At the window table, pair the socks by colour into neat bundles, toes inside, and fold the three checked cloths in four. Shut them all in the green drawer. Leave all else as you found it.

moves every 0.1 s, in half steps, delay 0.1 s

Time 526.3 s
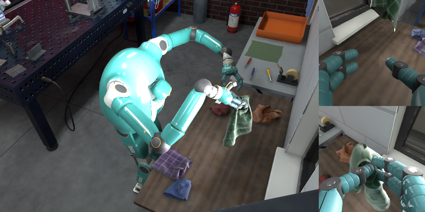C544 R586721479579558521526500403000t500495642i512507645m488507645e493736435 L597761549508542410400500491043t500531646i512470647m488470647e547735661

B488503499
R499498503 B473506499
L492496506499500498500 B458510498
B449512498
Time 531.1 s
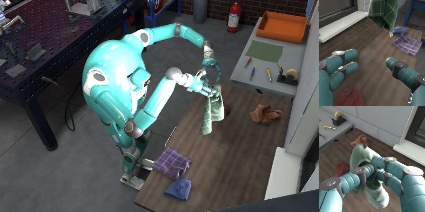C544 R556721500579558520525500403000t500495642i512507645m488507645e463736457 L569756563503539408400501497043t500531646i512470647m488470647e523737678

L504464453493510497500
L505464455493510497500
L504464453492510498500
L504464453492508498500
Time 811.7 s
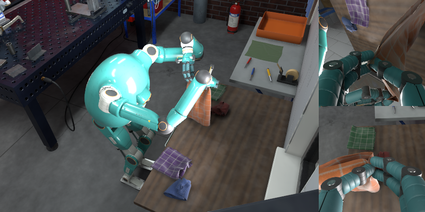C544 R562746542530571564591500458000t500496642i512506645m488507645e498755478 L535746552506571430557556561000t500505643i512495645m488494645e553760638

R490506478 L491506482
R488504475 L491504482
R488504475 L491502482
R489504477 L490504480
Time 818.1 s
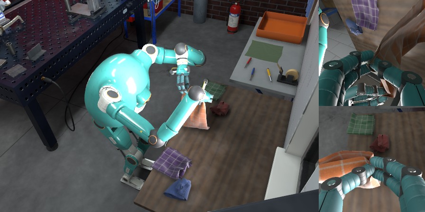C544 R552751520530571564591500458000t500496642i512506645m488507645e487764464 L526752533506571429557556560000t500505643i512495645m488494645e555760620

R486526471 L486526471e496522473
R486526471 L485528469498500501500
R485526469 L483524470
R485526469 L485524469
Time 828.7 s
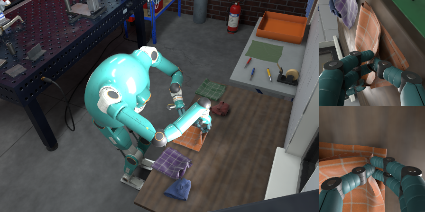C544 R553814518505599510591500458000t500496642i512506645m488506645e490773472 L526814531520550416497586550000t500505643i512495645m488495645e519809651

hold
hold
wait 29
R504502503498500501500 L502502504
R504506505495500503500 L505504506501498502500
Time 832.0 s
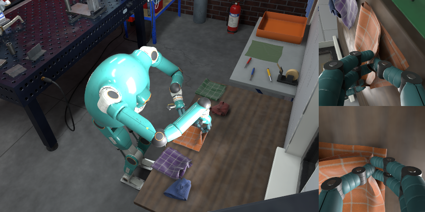C544 R553814518505599510591500458000t500496642i512506645m488506645e490773472 L526814531520550416497586551000t500505643i512495645m488495645e519809650

R508510507493500503500 L507506510502498504500
R509514509493500503500 L508506512503498505500
R510514511493500503500 L509506514504498505500
R510514511493500503500 L509506514504498505500
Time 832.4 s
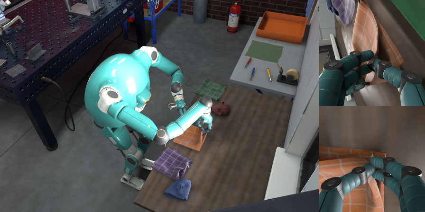C544 R554817520502600505591500458000t500496642i512506645m488506645e492772475 L528816533520552417494585552000t500505643i512495645m488495645e519808652

R506510508493500503500 L506506513502498504500m500515492
R504508505 L504506509502498504500
R504504503
hold
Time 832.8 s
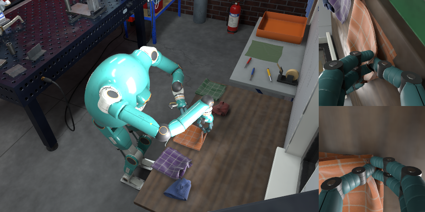C544 R555818521500600501591500458000t500496642i512506645m488506645e494772479 L529817536519554418491584554000t500505643i512495645m488495645e520807655

R500502500498502501500
hold
R500500500500500500500
hold
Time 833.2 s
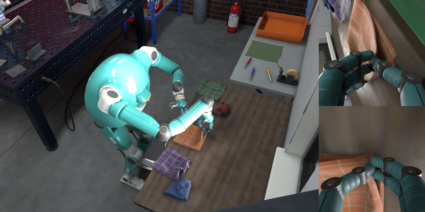C544 R556819522500600500591500458000t500496642i512506645m488506645e495772480 L529817536519554418491584554000t500505643i512495645m488495645e520807655

hold
R502502499
R504502498t500510495i500490495m500489495
R504504498t500499500i500500499m500499499
Rt500491503i500507501m500506501
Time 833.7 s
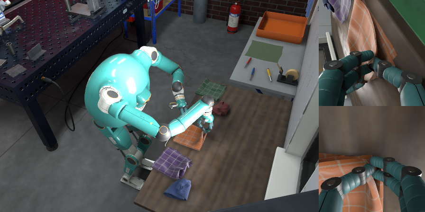C544 R556819521500600500591500458000t500496642i512506645m488506645e495772480 L529817536519554418491584554000t500505643i512495645m488495645e520807655

R504502498t500489503i500509501m500508501
R504502498t500488503i500510502m500510501
R505500497t500493501i500506501m500507501
R508500498t500496501i500504501m500505501
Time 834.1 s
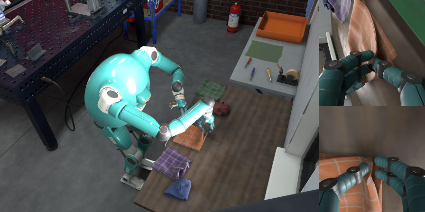C544 R556819521500600500591500458011t500485645i512514646m488513646e495772480 L529817536519554418491584554000t500505643i512495645m488495645e520807655

R512498497t500496500i500504500m500504500
R512496497t500497500m500503500
R510492497t500497500i500503500m500503500
R508486498
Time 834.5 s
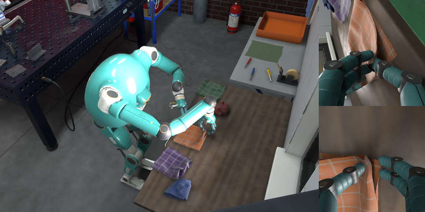C544 R559819520500600500591500458022t500480646i512518647m488519646e496771481 L529817536519554418491584554000t500505643i512495645m488495645e520807655

R508480498i500502500
R506476499t500499500m500501500
R504472500
R503466501
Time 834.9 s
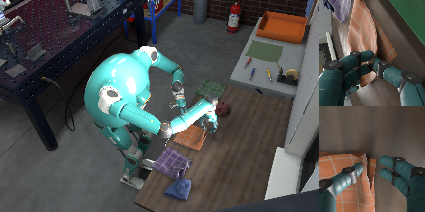C544 R560815520500600501591500458025t500478646i512521647m488520647e497768482 L529817536519554418491584554000t500505643i512495645m488495645e520807655

R501464502
R501468502e505476497
R501478502e505476496
R500488500
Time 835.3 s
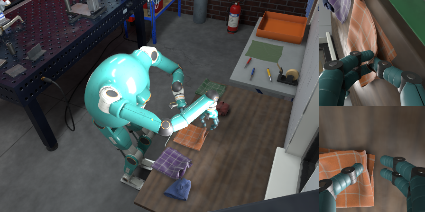C544 R561808520500600500591500458026t500478646i512521647m488521647e498764482 L529817536519554418491584554000t500505643i512495645m488495645e520807655

hold
hold
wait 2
L501498502501500502500m500515493
Lt500488493i500510495m500510495
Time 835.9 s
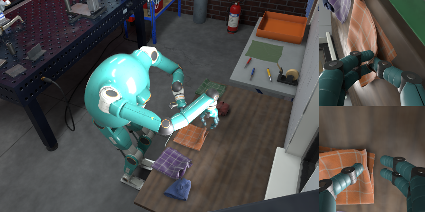C544 R561806520500600500591500458026t500478646i512521647m488521647e498762482 L529817536519554418491584554000t500505643i512495645m488495645e520807655

L501496502501500502500t500500499i500500499m500500499
Lt500509502i500493501m500492501
L498496501502500504500i500492501
L499496503t500512503i500490502m500490502
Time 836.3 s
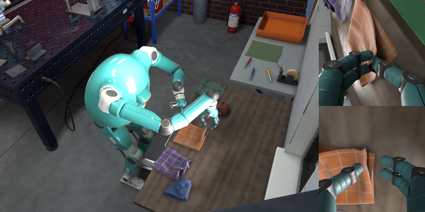C544 R561806520500600500591500458026t500478646i512521647m488521647e498762482 L529816536519555419490583554000t500507643i512493645m488493645e521806655

L500496504501500502500t500507501i500494501m500494501
L498498510501502502500t500503500
L499500516500504500500
L498500519500506500500
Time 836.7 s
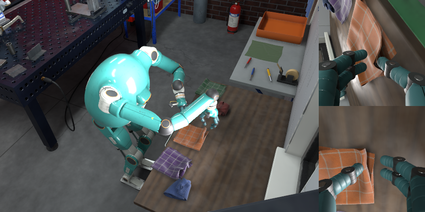C544 R561806520500600500591500458026t500478646i512521647m488521647e498762482 L529816537517556419488583555016t500517645i512485647m488484647e522805656

L498500519500506500500t500501500i500499500
L499498521498508501500
L501496524498510501500m500499500
L502494528497510499500
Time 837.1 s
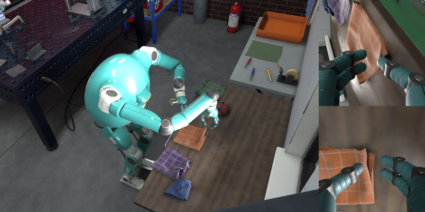C544 R561806520500600500591500458026t500478646i512521647m488521647e498762482 L528815541513556418491583555016t500517645i512484647m488484647e522800662

L502494528497512499500
L503490530497512499500
L505484533497512499500
L506476535496514500500
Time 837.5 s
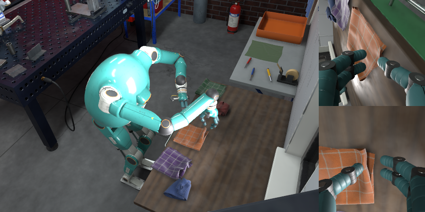C544 R561806520500600500591500458026t500478646i512521647m488521647e498762482 L528814548506554416496584554017t500518645i512484647m488483647e523790671

L510470535496514500500
L513468536496512500500
L510470535496512502500
L509476529496510502500
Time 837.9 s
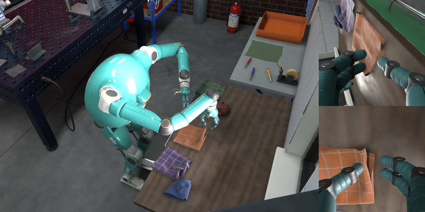C544 R561806520500600500591500458026t500478646i512521647m488521647e498762482 L530808556498552415501585552017t500518645i512484647m488483647e526772680

L508482521497506499500
L503490512e500466504
L501496502498502501500e503484501
Le502498499
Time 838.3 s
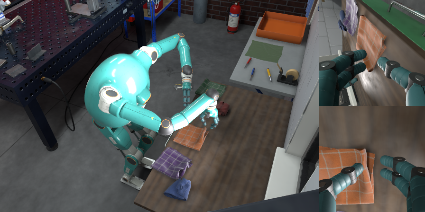C544 R561806520500600500591500458026t500478646i512521647m488521647e498762482 L531803560494550414504586550017t500518645i512484647m488483647e526758683

hold
hold
B497497500
B492492500
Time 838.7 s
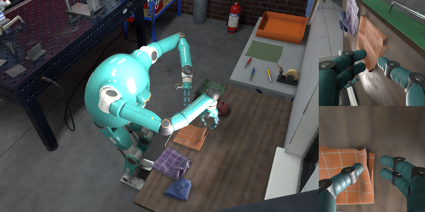C544 R561806520500600500591500458026t500478646i512521647m488521647e498762482 L531803560493550414504587550017t500518645i512484647m488483647e526758683

B486486500
B479481500
B474476501
B470472501
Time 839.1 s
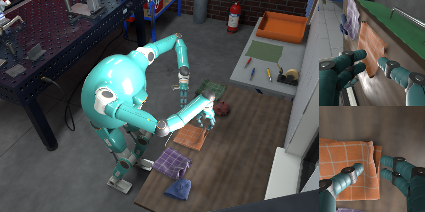C544 R554806518500600500591500458026t500478646i512521647m488521647e491762479 L524803558493550414504587550017t500518645i512484647m488483647e519758680

B467468501
B464466500
L498500501 B463465500
B462464501
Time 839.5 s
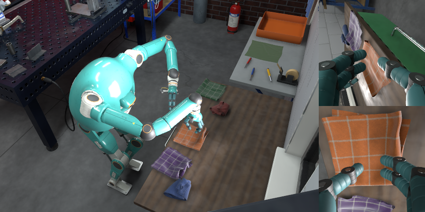C544 R535806512500600500591500458026t500478646i512521647m488521647e473762473 L506803552493550414504587550017t500518645i512484647m488483647e500758674

B463465501
B464466500
B466468500
B469471501
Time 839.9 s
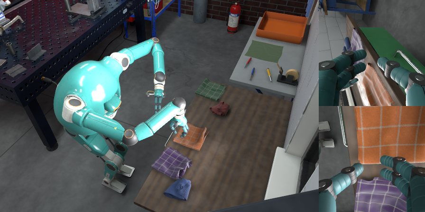C544 R514806505500600500591500458026t500478646i512521647m488521647e452762466 L484803545493550414504587550017t500518645i512484647m488483647e479758668

B473475501
B478479500
B484484500
B489490500
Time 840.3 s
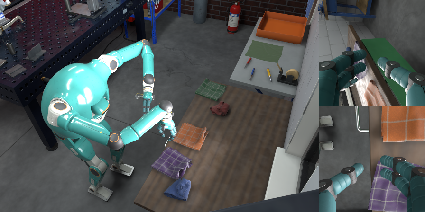C544 R498806500500600500591500458026t500478646i512521647m488521647e436762461 L468803540493550414504587550017t500518645i512484647m488483647e463758662

B495496500
hold
hold
hold
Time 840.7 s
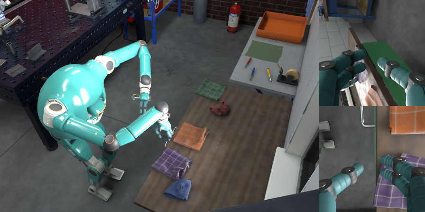C544 R494806499500600500591500458026t500478646i512521647m488521647e432762460 L464803539493550414504587550017t500518645i512484647m488483647e459758661

hold
hold
hold
hold
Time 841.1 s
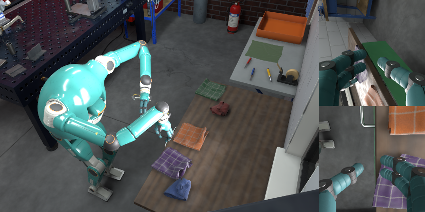C544 R494806499500600500591500458026t500478646i512521647m488521647e432762460 L465803539493550414504587550017t500518645i512484647m488483647e459758661

L506508504500494500500t500501500i500499500m500499500
L513520509498486501500t500503500i500497500m500497500
L520532515496476500500
L528538518496470500500t500504500i500496500m500496500
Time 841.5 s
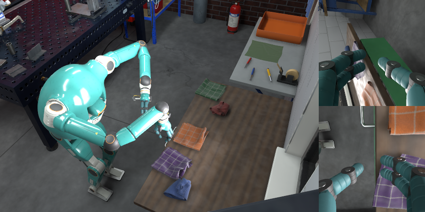C544 R494806499500600500591500458026t500478646i512521647m488521647e432762460 L467806540499549413500587549020t500519645i512482647m488482647e458759662

L532542520497468499500
L534542521496466497500t500504500i500496500m500496500
L534542521495466498500
L534542519496466500500t500504500i500496500m500496500
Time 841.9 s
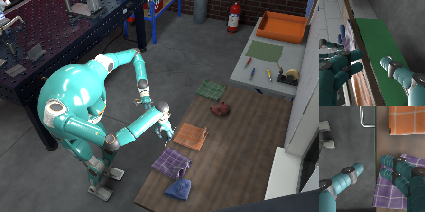C544 R494806499500600500591500458026t500478646i512521647m488521647e432762460 L474815544521546414489589545028t500523645i512478647m488478647e446776666

L533542518497466499500
L533542518496466497500t500503500i500497500m500497500
L532544511496466495500
L529544504494468496500t500502501i500497500m500498500
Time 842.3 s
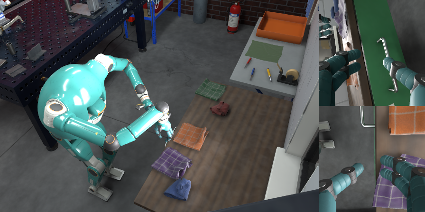C544 R494806499500600500591500458026t500478646i512521647m488521647e432762460 L482825549543543421480590538035t500527645i512475647m488474647e428796663

L529542500493468494500t500502500
L529544500495466494500t500503500i500497500m500497500
L529544500495466494500
L529542500493468494500t500503500i500497500m500497500
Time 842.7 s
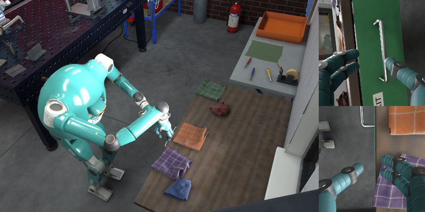C544 R494806499500600500591500458026t500478646i512521647m488521647e432762460 L488834549563538432475593528041t500529646i512472647m488472647e409814650

L529542500493468494500
L527542501496468495500m500498500
L521536499496474497500
L515526499496480497500
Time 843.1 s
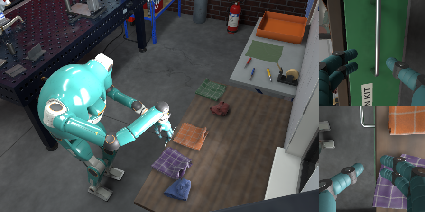C544 R494806499500600500591500458026t500478646i512521647m488521647e432762460 L495843549578532447473595518045t500532646i512470647m488470647e393824630

L509512500
hold
hold
hold
L505504496499498498500m500501500
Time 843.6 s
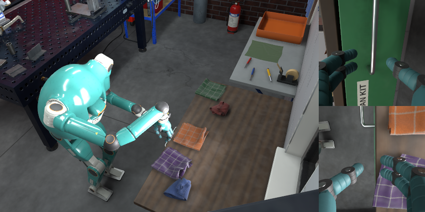C544 R494806499500600500591500458026t500478646i512521647m488521647e432762460 L496845549582531451473595516045t500532646i512469647m488469647e388826621

L512506492498496496500t500499500i500502500
L519510489497496495500t500496499i500504499m500504499
L526512485497496493500t500497500
L527514483496494491500t500494499i500505499m500505499
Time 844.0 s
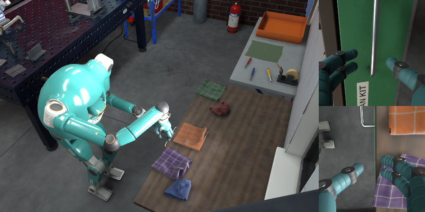C544 R494806499500600500591500458026t500478646i512521647m488521647e432762460 L499847548583528453475596514043t500531645i512471647m488470647e388827617

L525512484494494492500t500498500i500502500m500502500
L523510487t500495499i500504499m500504499
L521508488499498498500t500499501i500501501m500502501
L520508491499498498500t500497500i500503500m500502500
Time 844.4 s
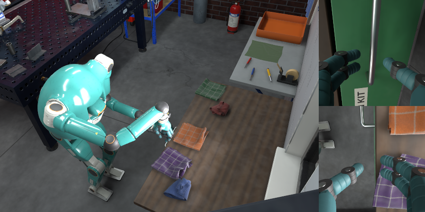C544 R494806498500600500591500458026t500478646i512521647m488521647e432762460 L504849545586522455480597510035t500526645i512475646m488474646e391828609

L519506489499498498500t500500501i500500501m500501501
L514504491
L511502495499498498500
hold
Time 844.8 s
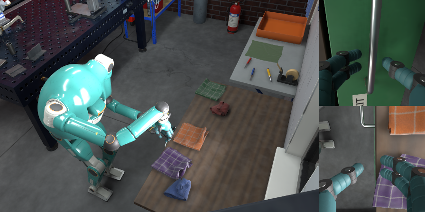C544 R494806499500600500591500458026t500478646i512521647m488521647e432762460 L508850542587521455481598509032t500525645i512476647m488476647e393829605

L502500499
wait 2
Lt500499500i500501500m500501500
Lt500495499i500504499m500504499
Lt500498500i500503500m500502500
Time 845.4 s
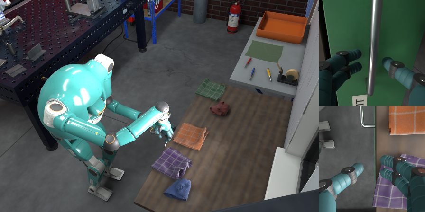C544 R494806499500600500591500458026t500478646i512521647m488521647e432762460 L509851542588520456482598509031t500524646i512476647m488477647e394829604

L500502500t500495499i500505499m500504499
Lt500498500i500503500m500503500
Lt500496499i500503499m500503499
Lt500490497i500508498m500508498
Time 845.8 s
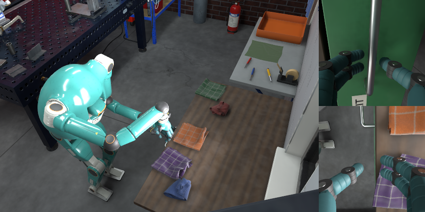C544 R494806499500600500591500458026t500478646i512521647m488521647e432762460 L509851542588520456482598509023t500520645i512481646m488481646e394829604

Lt500498500i500501500m500501500
Lt500495498i500505499m500504499
L502500499t500502501i500498501m500498501
Lt500495498i500504499m500504499
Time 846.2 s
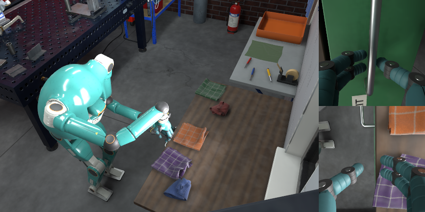C544 R494806499500600500591500458026t500478646i512521647m488521647e432762460 L509851542588520456482598509013t500515643i512485645m488484645e394829604

Lt500503502i500499501m500499501
Lt500499500i500502500m500502500
Lt500502502i500500501m500500501
Lt500496499i500503499m500503499
Lt500487495i500510497m500510497
Lt500499500i500501500m500501500
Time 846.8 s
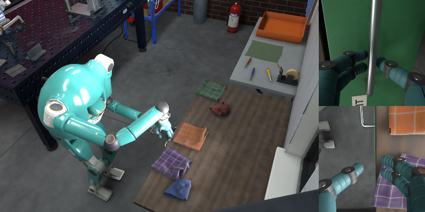C544 R494806499500600500591500458026t500478646i512521647m488521647e432762460 L510851542588520456482598509011t500514644i512486646m488486646e394829603

Lt500494498i500505499m500505499
Lt500507503i500495502m500496502
Lt500505503i500499502m500499502
Lt500500501i500499501m500499501
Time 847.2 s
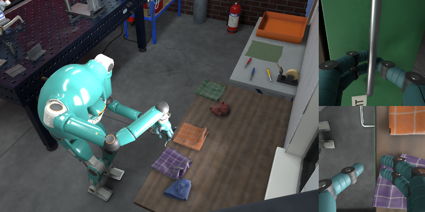C544 R494806499500600500591500458026t500478646i512521647m488521647e432762460 L510851542588520456482598509002t500509643i512491645m488491645e394829603

Lt500490496i500507498m500507498
Lt500499500i500501500m500501500
Lt500497499i500503499m500503499
Lt500492497i500506498m500506498
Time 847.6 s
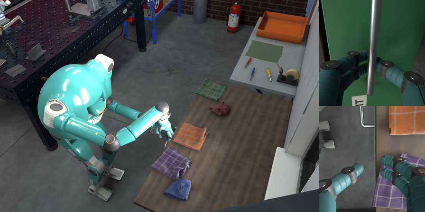C544 R494806499500600500591500458026t500478646i512521647m488521647e432762460 L510851542587520456482598509000t500508644i512492645m488492645e394829603

L502500499t500482491i500514494m500513494
Lt500481489i500515493m500514493
L500498500500500500500t500482490i500513494m500513494
Li500512494
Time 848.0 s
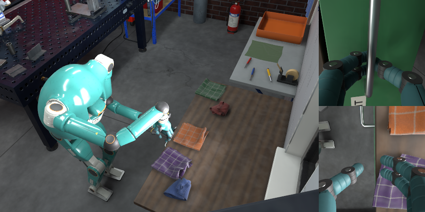C544 R495806498500600500591500458026t500478646i512521647m488521647e432762460 L510851542587521456482598509000t500504642i512497644m488497644e394829603

hold
hold
Lm500511494
Li500512494
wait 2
L495496503
L493496503
L489496505
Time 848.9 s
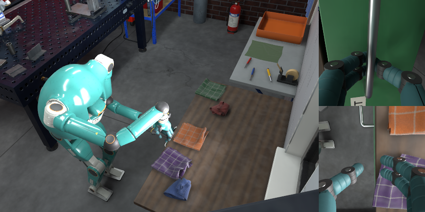C544 R495806498500600500591500458026t500478646i512521647m488521647e432762460 L510852542587521456481598509000t500504642i512498644m488498643e394829603

L486496507
L484496508
L484496508
L486496507
